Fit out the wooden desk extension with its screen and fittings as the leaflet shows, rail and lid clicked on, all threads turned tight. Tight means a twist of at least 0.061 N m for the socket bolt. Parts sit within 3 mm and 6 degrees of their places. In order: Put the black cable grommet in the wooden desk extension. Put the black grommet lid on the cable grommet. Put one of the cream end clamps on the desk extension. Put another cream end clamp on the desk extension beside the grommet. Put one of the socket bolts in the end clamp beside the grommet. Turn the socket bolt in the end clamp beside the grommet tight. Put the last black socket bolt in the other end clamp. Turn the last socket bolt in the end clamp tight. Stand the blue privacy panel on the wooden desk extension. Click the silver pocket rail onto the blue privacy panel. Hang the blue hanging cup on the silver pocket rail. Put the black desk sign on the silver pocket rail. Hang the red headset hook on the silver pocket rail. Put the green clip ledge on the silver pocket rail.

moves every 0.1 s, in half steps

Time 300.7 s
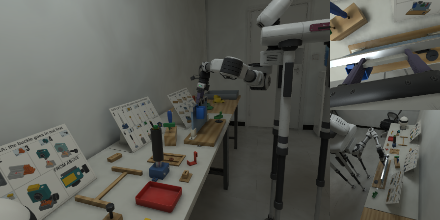C513 R555569601477597511541499591089e579512504

R499500498
hold
R499500498500500500512
hold
hold
hold
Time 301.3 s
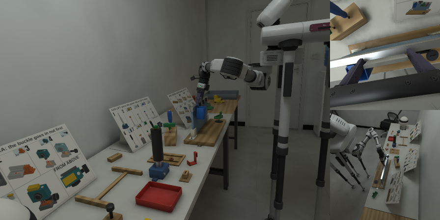C513 R555569601477597511541499591099e579512504

R501494502
R503468501
R506438494500500500460
R501422466500496500460
R492430435499490498460
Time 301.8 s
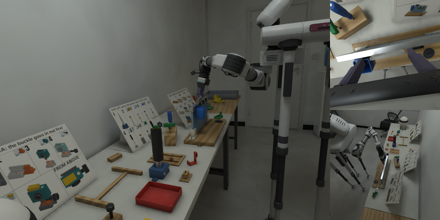C513 R556558598477597511540499592094e583508502

R482468406498484494460
R473508385497478492464
R470532378497476492500
R470540378497474492500
R470544380499472491500e564544455
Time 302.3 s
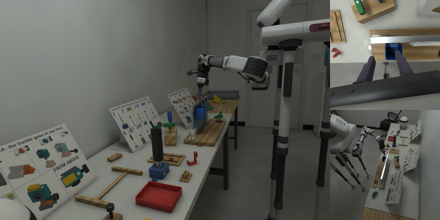C513 R549558572481598506524499597047e602515486

R471546382499472491500
R471546382497470492500
R471546382497470492500
R469546383499470491500
R469546383500472493500
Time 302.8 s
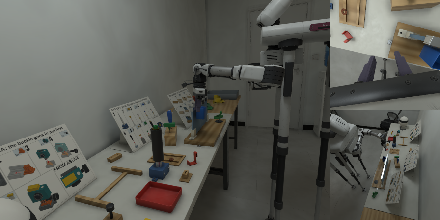C513 R541570540488599501496499600044e616524479

R471546382500472493500
R471546382502472492500
R470550385502472492500
R471556389500474493500
R473570400501476494500e496540498
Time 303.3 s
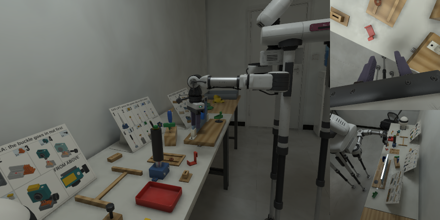C513 R532585505497600501468498595044e620530477

R477582416499480496500e490550500
R485586452501486497500e490546500
R493576486
R498546501498500501500
hold
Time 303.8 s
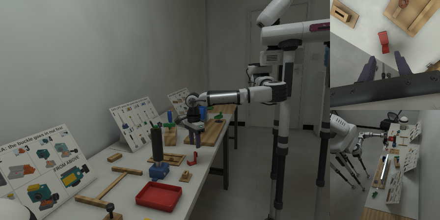C513 R529604494500600502459498591044e619541477

R498500501
hold
hold
R500500500
R500512500
R497534499
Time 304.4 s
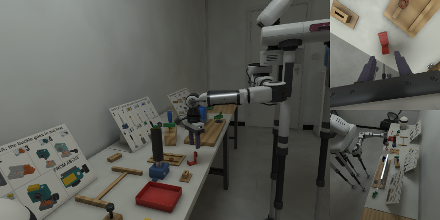C513 R529605494499600501459499591044e619541477

R496546501500498500500
R497544502
R498530501
R500514500
R500504500
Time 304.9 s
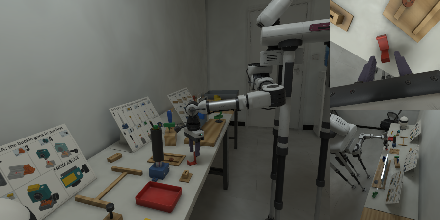C513 R528614494499600501458499591044e617545477

hold
R500500500500500500460
R500500500500500500460
R500500500500500500460
hold
R500500500500500500472
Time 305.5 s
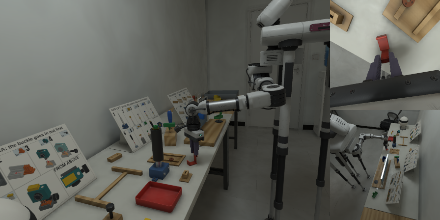C513 R528614494499600501458499591019e617545477

hold
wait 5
R500468500
R501434504500502500500
R506406515500518500500
R511394531500538500500
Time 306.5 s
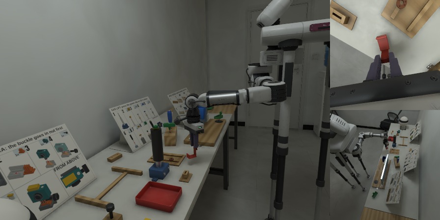C513 R528605495499600501460499592019e618539477

R515392548500552500500
R518398555502560499500e499458503
R519406557502564499500
R520410559500564500500
R520414559500564500500
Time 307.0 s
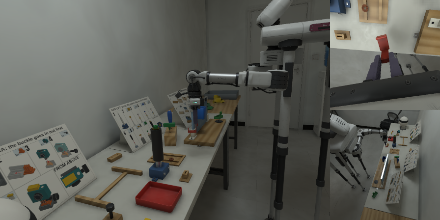C513 R534575510499600501517499599019e619527477

R519418560502564499500
R520426561502564499500e491454511
R522432565500562500500e493444514
R523438569500562500500e488454515
R525446573500564500500e480474513
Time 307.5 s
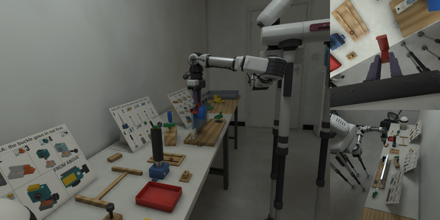C513 R540555527499600501570500572019e617514481

R524454575500564500500e472490512
R527462579502562499500e470490513
R529472582502562499500e477466520
R527478583500562500500e476466521
R528486585500564500500e461486521
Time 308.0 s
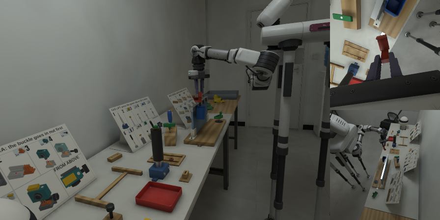C513 R547545549500600501598500520019e610508485

R528492585502564499500
R528496585502562499500
R529500586500562500500
R530500588500564500500
R528500587502564499500
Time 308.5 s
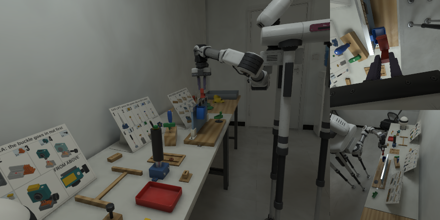C513 R555544569500600500594500467019e595509493

R528500587502562499500
R530502588503562501500
R532502590501562502500
R530504591500564500500e435496568
R531504592500564500500
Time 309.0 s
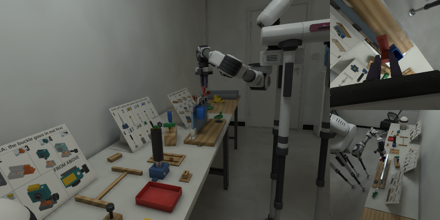C513 R564545596500600500554500416019e576509508

R532506594502562499500
R532508597502562499500
R533510599502562499500
R535514602503562501500
R534520605503564501500
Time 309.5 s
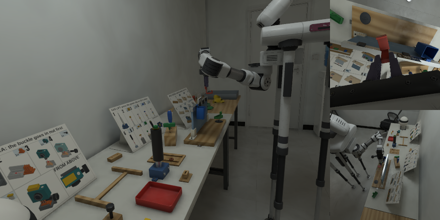C513 R573547622501600501498501400019e561511534

R533540599501562502500
R528560585501556502500
R516572549500536500500
R506570515502514499500
R502542499
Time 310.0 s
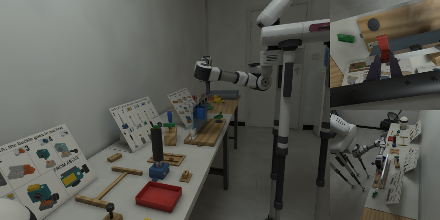C513 R579563640501600500459501409019e554519553

R501514497
hold
hold
R494502502
R491504504
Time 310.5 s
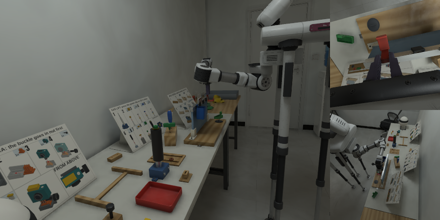C513 R579565639501600501459501409019e553520552

R491504504
R493504504498502501500
R495502503
R497502502500500500500
hold
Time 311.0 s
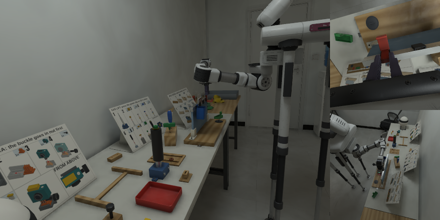C513 R577566640501600500458501409019e553521553

R499502498
R500504500
R500506500
R500506500
R500506500
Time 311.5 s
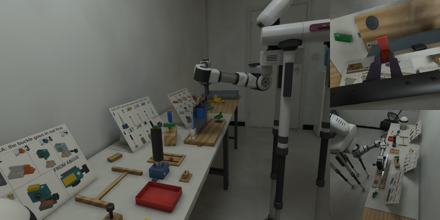C513 R577567640501600500459501409019e553521553

hold
hold
hold
R500510500
R500520500
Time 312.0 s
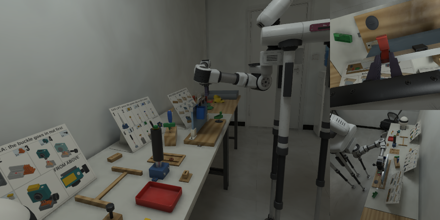C513 R577568640501600500459501409019e553522553

R500520500
R500516500
R500510500
hold
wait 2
R500502500500500500512
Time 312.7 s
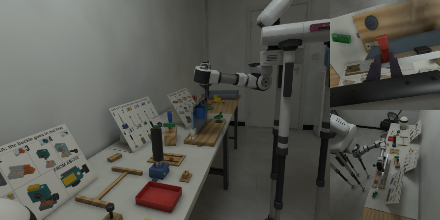C513 R577571640501600500459501409019e553523553

hold
hold
hold
R500498500
R510476508
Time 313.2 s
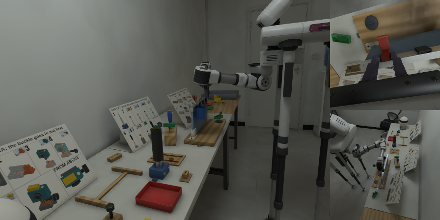C513 R578570641501600500459501409031e553523553

R526460516500500500540
R560478535500500500540
R589506553500500500540
R603526563500500500540
R604534565500500500534
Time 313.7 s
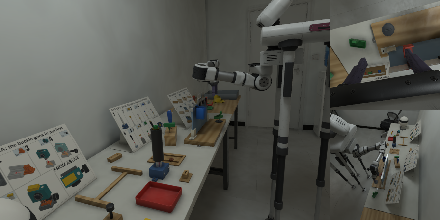C513 R598570653500600500459500409096e553519570

R601538564500506500500
R596542568500512500500
R582550575502518499500
R560562582502524499500
R519578579502530499500
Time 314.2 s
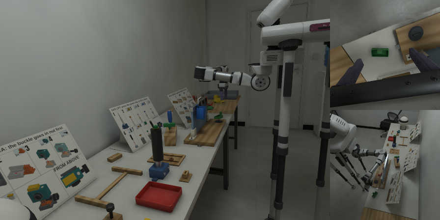C513 R619584672501600500445500417108e560522600

R485594571502530499500
R462602562502530499500
R456602554502528499500
R464592536503520501500
R479576519501510502500
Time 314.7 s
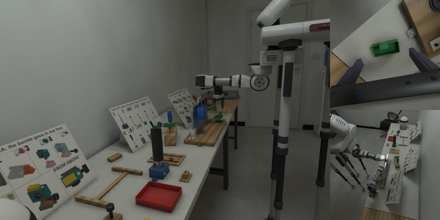C513 R612607686501600500428501430108e563537609

R490544507501504502500
hold
R497500499
hold
hold
hold
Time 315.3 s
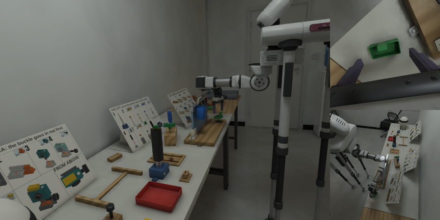C513 R611613687501600500427500432108e563540610

Re498488501
hold
Re507456510
Re507450507
hold
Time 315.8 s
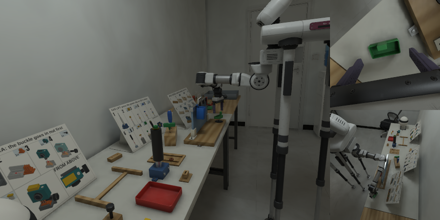C513 R611612687500600500427500432108e564532611

hold
hold
hold
hold
R500516500
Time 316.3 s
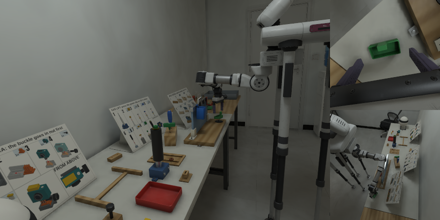C513 R611612687501600500427501432108e564532611

R503532498500498500500
R503540498
R503542498499498498500
R502536499
R502528499
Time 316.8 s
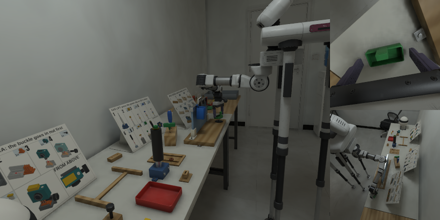C513 R611622686501600500428501431108e565537612

R500514500
hold
hold
R500500500501500502460
R500500500501500502460
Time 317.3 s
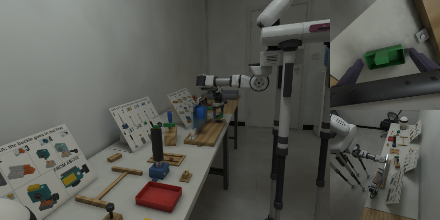C513 R611624686501600500428501431108e565538612

R500500500500500500460
R500500500500500500460
R500500500500500500460
R500500500500500500490
R500500500500500500490
R500500500500500500490
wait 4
R500468500
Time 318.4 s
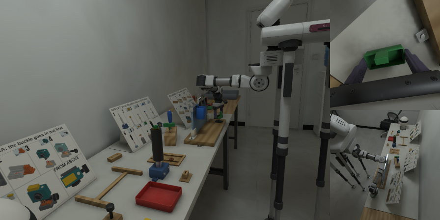C513 R611624686501600500428501431084e565538613

R499436498500496500500
R496414493500480500500
R492408488500462500500
R490410482499448498500
R490416478497440499500
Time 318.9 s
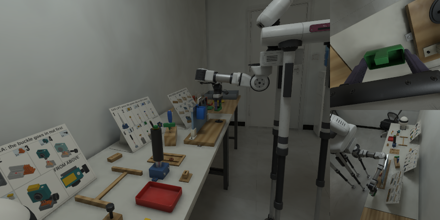C513 R610605684501600501443501418084e563526607

R490422478497438499500
R488426479500438500500
R488430479500436500500
R488432479499436498500
R490434478499438498500e497466471
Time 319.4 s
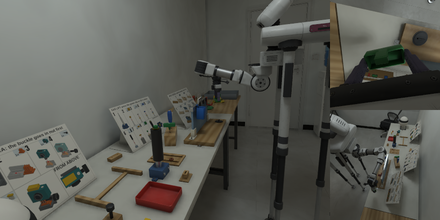C513 R607584678501600500498500400084e562512599

R488436475498438501500e492478467
R484440472498436501500e494480466
R483442471500436500500e491494465
R485446467499438498500e490496463
R483450463499438498500e487504463
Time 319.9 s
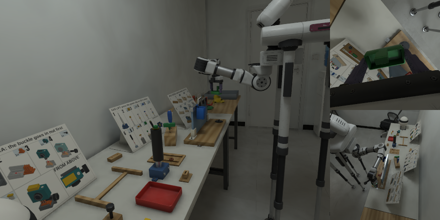C513 R603566670501600501559500419084e560508589

R478454460498436501500e490494456
R474460455498436501500
R474468450500438500500e494490444
R473476446499438498500e490506442
R471486442499436498500e494500437
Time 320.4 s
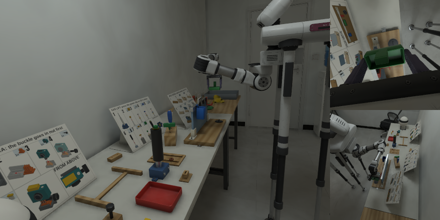C513 R597557659501600501592500461084e557507574

R468492442498436501500
R469496439498438501500
R469500439499438498500e502504431
R469504439499438498500e497522432
R467506438500436500500e506512426
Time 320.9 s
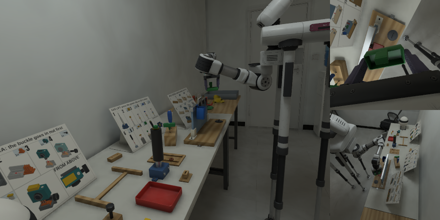C513 R587556641501600501597498525084e557507555

R466506436498436501500e515496422
R465508434498438501500
R464516433498438501500
R464524433499438498500
R471544442499438498500
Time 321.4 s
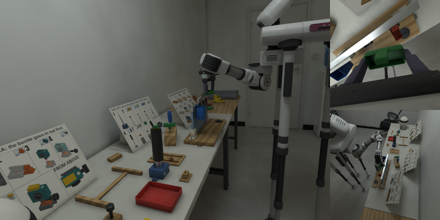C513 R578559625500600501570499571084e563506533

R478562457500442500500
R486570476498462501500
R494566492
R500542500500498500500
hold
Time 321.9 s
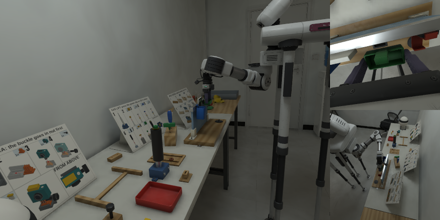C513 R574575618501600500542499591084e564509527

R500500500
hold
hold
R494502502
R489504502
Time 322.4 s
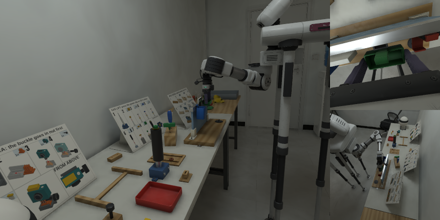C513 R573576618501600501542499591084e564509527

R489506502
R491506504
R494504502
R497502502
R498502501
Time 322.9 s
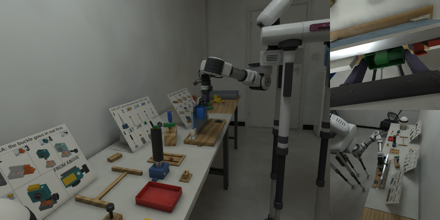C513 R572577618501600501542499591084e564510528

hold
R500504500
R500506500
R500506500
R500504500
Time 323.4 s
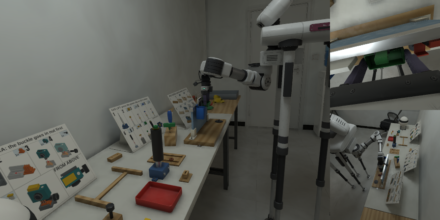C513 R571578618501600501542499591084e563510528

hold
hold
hold
R500512500
R500522500
R500524500
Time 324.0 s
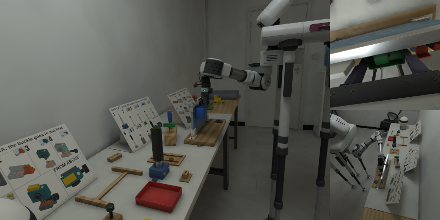C513 R571581618501600501542499591084e563512528

R500520500
hold
R500504500
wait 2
R500504500499500498512
hold
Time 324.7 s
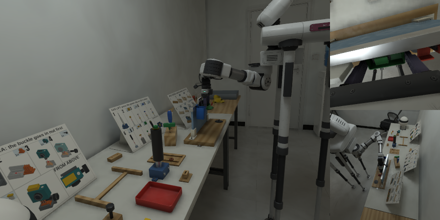C513 R571583618500600501542499591084e563512528

hold
hold
hold
hold
R500486500500500500484
R500462500501500502500
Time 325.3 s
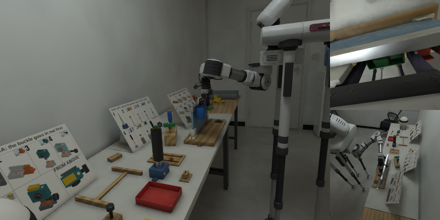C513 R572583618501600500542499591096e563512528

R510438493e514478485
R525422480
R540418470e520488469
R550422464e515506468
R551434461e516502470
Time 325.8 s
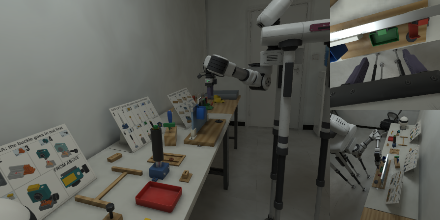C513 R579563613499600501542499591080e567508522

R541448468
R527466479
R513486491
R503498498
hold
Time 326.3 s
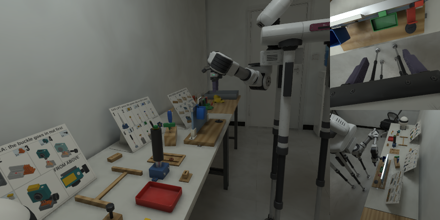C513 R586555608500600501542499591080e570506518

hold
hold
hold
hold
hold
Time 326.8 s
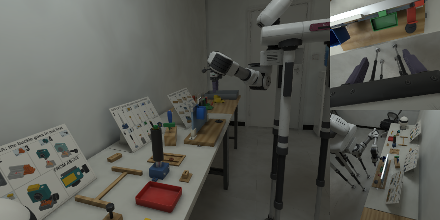C513 R586555607500600501542499591080e570506518

hold
hold
hold
hold
hold
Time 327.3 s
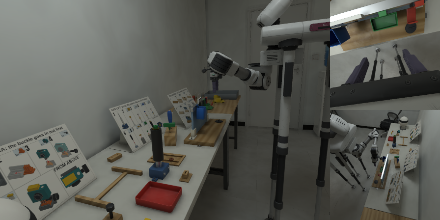C513 R586555607500600501542499591080e570506518

done
